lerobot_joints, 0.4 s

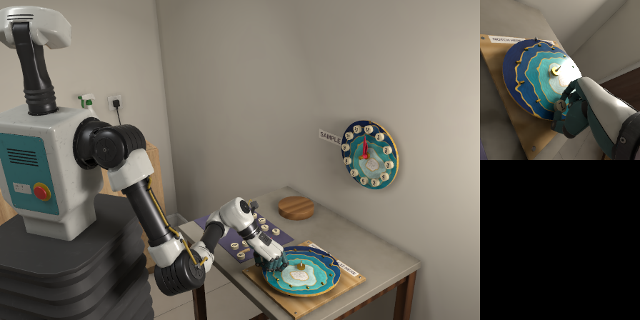R joints -15 28 104 -9 -94 99, 281 -471 840, 0 1 -100, -6 -100 -1, 12, tips 18 28 107, 17 65 108, 7 45 62, -10 42 56, -22 42 51. Torso joints 439. Base. Camera -821 -797 1729, 85 32 -41, 34 -94 -4
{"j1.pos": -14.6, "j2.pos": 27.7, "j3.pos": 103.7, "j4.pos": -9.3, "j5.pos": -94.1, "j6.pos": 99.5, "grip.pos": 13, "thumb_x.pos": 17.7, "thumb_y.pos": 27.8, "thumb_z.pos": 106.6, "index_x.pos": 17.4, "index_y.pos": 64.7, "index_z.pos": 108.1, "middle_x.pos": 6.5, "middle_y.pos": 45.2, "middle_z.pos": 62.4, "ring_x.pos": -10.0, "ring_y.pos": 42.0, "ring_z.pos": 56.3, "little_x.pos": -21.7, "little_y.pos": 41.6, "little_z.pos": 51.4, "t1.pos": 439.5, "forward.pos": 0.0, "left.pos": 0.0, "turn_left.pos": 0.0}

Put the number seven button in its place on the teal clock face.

{"j1.pos": -14.4, "j2.pos": 27.3, "j3.pos": 102.8, "j4.pos": -9.8, "j5.pos": -93.2, "j6.pos": 99.5, "grip.pos": 0, "thumb_x.pos": 18.4, "thumb_y.pos": 38.3, "thumb_z.pos": 102.0, "index_x.pos": 19.6, "index_y.pos": 53.0, "index_z.pos": 102.6, "middle_x.pos": 6.6, "middle_y.pos": 44.5, "middle_z.pos": 63.1, "ring_x.pos": -10.4, "ring_y.pos": 41.6, "ring_z.pos": 56.7, "little_x.pos": -21.3, "little_y.pos": 41.6, "little_z.pos": 51.4, "t1.pos": 439.5, "forward.pos": 0.1, "left.pos": 0.1, "turn_left.pos": 0.0}
